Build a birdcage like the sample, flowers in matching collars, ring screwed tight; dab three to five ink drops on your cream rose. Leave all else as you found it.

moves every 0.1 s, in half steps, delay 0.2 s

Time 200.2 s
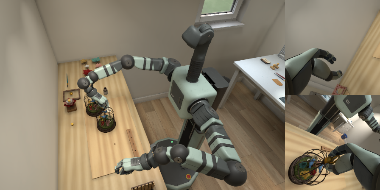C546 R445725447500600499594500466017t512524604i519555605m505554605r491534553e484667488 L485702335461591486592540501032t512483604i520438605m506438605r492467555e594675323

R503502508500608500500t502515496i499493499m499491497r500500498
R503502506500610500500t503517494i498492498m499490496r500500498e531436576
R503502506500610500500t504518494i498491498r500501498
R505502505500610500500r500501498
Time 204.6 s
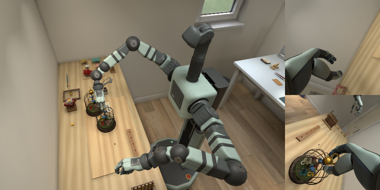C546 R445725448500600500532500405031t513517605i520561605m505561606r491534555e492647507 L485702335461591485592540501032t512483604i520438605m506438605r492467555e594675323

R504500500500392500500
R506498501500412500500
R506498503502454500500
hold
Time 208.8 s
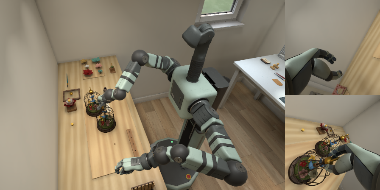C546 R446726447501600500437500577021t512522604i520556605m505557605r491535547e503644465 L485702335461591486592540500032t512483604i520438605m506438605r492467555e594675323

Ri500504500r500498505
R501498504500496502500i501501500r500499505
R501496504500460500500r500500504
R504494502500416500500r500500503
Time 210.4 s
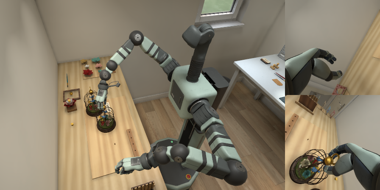C546 R446725448500600501480500402031t512518604i520561605m505561605r491534556e497640512 L485702335461591485592540501032t512483604i520438605m506438605r492467555e594675323

R502500500500390500500
R504500502500390500500
R504500500500390500500
R506500501500396498500
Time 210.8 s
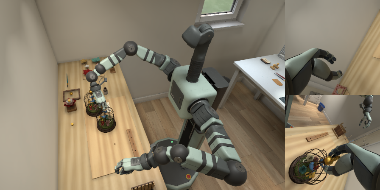C546 R445725448499600500559500419031t512518604i520561605m505561605r491534556e489652502 L485702335461591485592540500032t512483604i520438605m506438605r492467555e594675323

R506498501502432498500e491554442
hold
R505496507500496500500
hold
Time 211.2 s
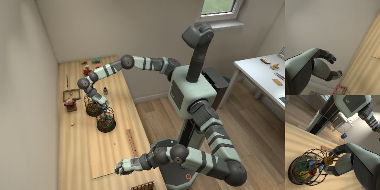C546 R445725447500600500595500468031t512518604i520561605m505561605r491534556e484666488 L485702334461591486592540501032t512483604i520438605m506438605r492467555e594675323

Rt501499500i500501500m500501500
hold
R502500500t500501500i500499500m500498500
R504500500t500504500i500495500m500495500
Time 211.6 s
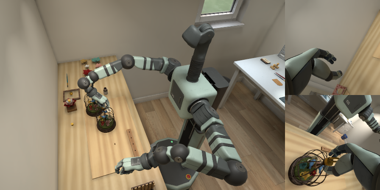C546 R445725448500600499595500468032t513517604i520561605m505562605r491534556e484666487 L485702335461591485592540501032t512483604i520438605m506438605r492467555e594675323

Rm500495500
Rt500504500i500495500m500495500
Rt500503500i500495500m500495500
Rt500503500i500495500m500495500
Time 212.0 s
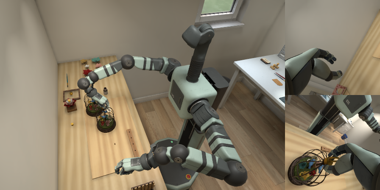C546 R446725447500600500595500468024t513521604i520557605m505557605r491534556e484666487 L485702335461591486592540501032t512483604i520438605m506438605r492467555e594675323

Rt500498500i500495500m500495500
Rt501508498i499496499m500496498r500500499
Rt502520494i498491497m500492496r500500498
Rt503530488i497487494m500488493r500500497
Rt503528489i498487495
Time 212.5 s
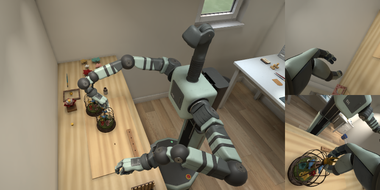C546 R446725447500600500595500468018t513522604i520553606m505552605r491534555e484666487 L485702335461591486592540501032t512483604i520438605m506438605r492467555e594675323

R504504502t503528489i498485495m499486494r500500498
R504508502500502502500m499486494r500500498
R503508504500518500500r500500498
R503508504500534500500
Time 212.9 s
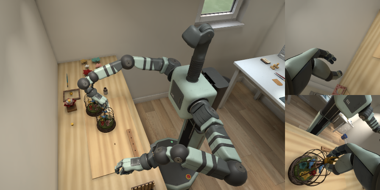C546 R445726447500600500595500468015t513524604i521552605m504552605r491534552e484667487 L485702335461591486592540501032t512483604i520438605m506438605r492467555e594675323

R501508504500544500500t504528488i497487495r500500498
R501508504500546500500
R501508504500546498500t505528488r500501498
R501508504500546498500
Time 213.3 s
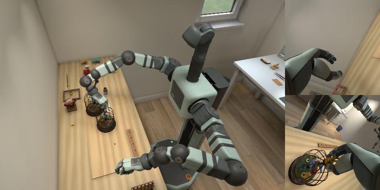C546 R446726447499600500584500445015t511524604i521551605m504552605r491534550e485662492 L486702335461591486592540501032t512483604i520438605m506438605r492467555e594675323

R501508504500546500500
R503508504500546500500t506527489r500501499
R503508504500546500500
R501508504500544500500
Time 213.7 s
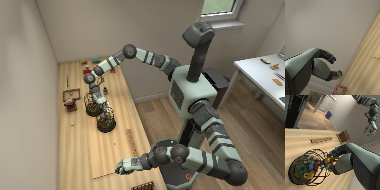C546 R446726447499600500561500421015t511524604i521551605m504552605r491535548e487655499 L486702335461591486592540501032t512483604i520438605m506438605r492467555e594675323

R501508504500530498500
hold
Rt507528489r500501499
hold
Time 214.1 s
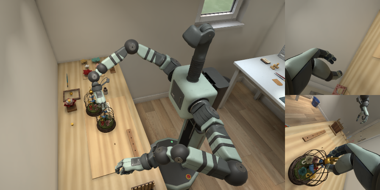C546 R446726447500600499540500408015t510524604i521551605m504552605r491535548e490650504 L486702335460591486592540501032t512483604i520438605m506438605r492467555e594675323

hold
R503504504
R503500504t506523491i497489495m500489495
R501500504500502500500t502509498i499496499m500496499
Rt500499500i500501500m500499500
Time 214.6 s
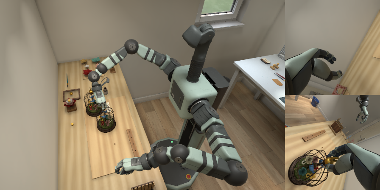C546 R446726447500600500540500408015t511524604i521551605m504552605r491536547e490650504 L485702335461591486592540501032t512483604i520438605m506438605r492467555e594675323

Rm500500499
Rm500500499
Rt501500500i500501500m500501500
Rt501498500i500502500m500502500
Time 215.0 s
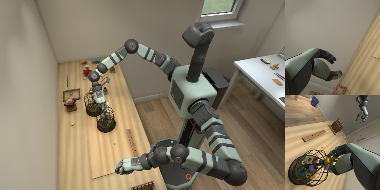C546 R446726447500600500539500408019t510522604i521553605m504554605r491536547e490650504 L485702335461591486592540501032t512483604i520438605m506438605r492467555e594675323

Rt501494500i500507500m500506500r500499502
Rt501491500i499512499m501511499r500499504
Rt501494500i499509500m501508500r500499504
Ri499504500r500499505
Rt501500500r500499504
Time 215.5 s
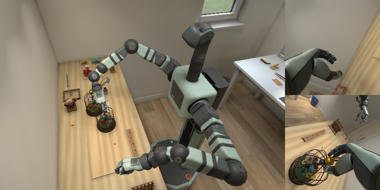C546 R446726448500600500539500408031t511517604i521560605m504560605r491535549e490650504 L485702335461591486592540501032t512483604i520438605m506438605r492467555e594675323

Rr500499504
hold
hold
R502498502t500502500i500497500m500498500
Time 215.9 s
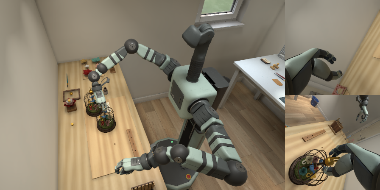C546 R446726448500600500539500408037t512515604i520565605m505565605r491534555e490650504 L485702335461591486592540501032t512483604i520438605m506438605r492467555e594675323

R502496500t501506500
Rt500501500i500499500m500499500
Rt500503500i500497500m500497500
Rt500503500i500495500m500495500
hold
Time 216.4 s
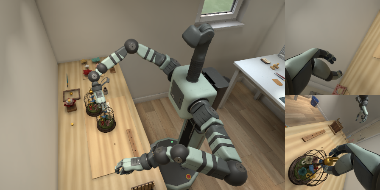C546 R446725447500600500539500408032t513518604i520562605m505563605r491534555e490649504 L485702335461591486592540501032t512483604i520438605m506438605r492467555e594675323

Rt500503500i500495500m500495500
Rt500503500i500495500m500495500
Rt500503500i500495500m500495500
Rt500504500i500495500m500495500
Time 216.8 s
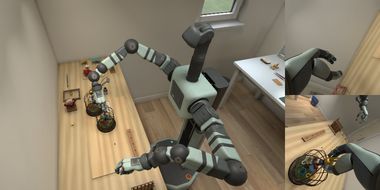C546 R446725447500600500539500408023t513521604i520556605m505557605r491534555e490649504 L485702335461591486592540501032t512483604i520438605m506438605r492467555e594675323

Rt500502500i499498500m500499500
Rt501514496i498494498m500494497r500500499
Rt502524491i498489496m500490495r500500497
Rt503528488i498486494m500487494
R504504502r500500498
R504508502500502500500t503528489i498484494m499486494r500500498
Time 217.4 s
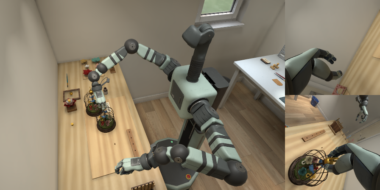C546 R446725447500600500539500408017t513524604i520553605m505553605r491534554e490649504 L485702335461591486592540501032t512483604i520438605m506438605r492467555e594675323

R504508502500516500500r500500498
R503508504502532500500i497485495r500500498
R501508504502540500500
R500506504500542498500t507528488i497488495r500501498
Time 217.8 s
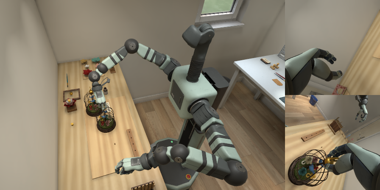C546 R446726447499600499535500406015t511524604i521551605m504552605r491534551e490649505 L485702335460591486592540500032t512483604i520438605m506438605r492467555e594675323

R500506504500542498500e509492523
R500506504500540500500
R500506504500526500500t509528489r500501498
hold
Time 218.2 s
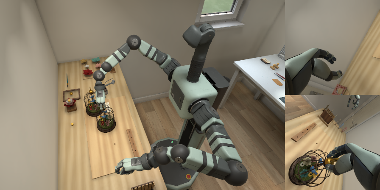C546 R446726447500600500506500400015t509524604i521550605m504553605r491535549e493645509 L486702335461591486592540501032t512483604i520438605m506438605r492467555e594675323

hold
R500502504t511528488i496488495r500501499
R501500504t508522492i497491496m501489495
R501500504t502508498i499497499m500496499r500500501
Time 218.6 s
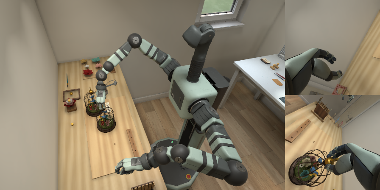C546 R446726447500600500495500400015t509524604i522550605m504553605r491536547e494644511 L486702335461591486592540501032t512483604i520438605m506438605r492467555e594675323

Rt499500500i500499500m499500500r500499501
Rt499499500i500499500m499500500
Ri500500499m500501500
Rt500499500
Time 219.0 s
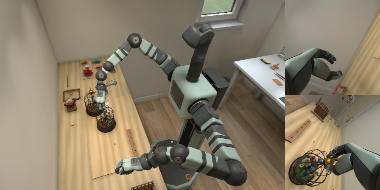C546 R446726447500600500495500400017t509523604i522552605m504554605r491536547e494644511 L485702335461591486592540501032t512483604i520438605m506438605r492467555e594675323

Rt500497500i500502500m500503500
Rt502494500i500508500m500507499r500499502
R502498502t503492500i499513500m501510499r500499504
Rt503495500i498510500m501506500r500499505
Ri498504500r500499505
